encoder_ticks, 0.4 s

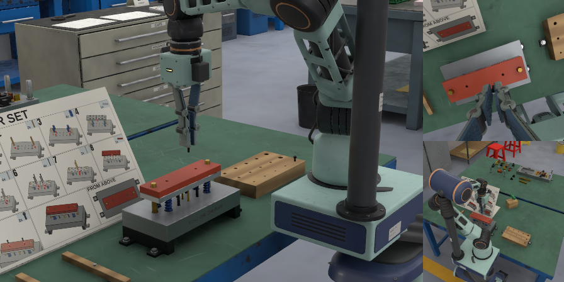R joints -109 47 -109 125 44 78 -15, 315 159 1023, 1 -1 -100, -6 -100 1, 7. Torso joints 320. Base. Camera -624 1220 1484, 60 -73 -32, -77 -63 -1
807,2583,808,3473,2553,2936,1875,7,320,0,0,2048

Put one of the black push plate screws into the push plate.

815,2668,849,3407,2637,3006,1890,0,321,0,0,2048
